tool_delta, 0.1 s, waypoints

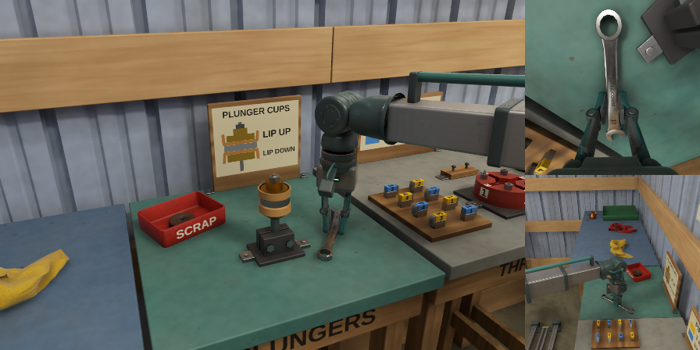R 136 396 693, 0 100 0, -94 0 33, 17. Camera 401, -1 38 92, 100 2 0

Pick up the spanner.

R500500492500500501483
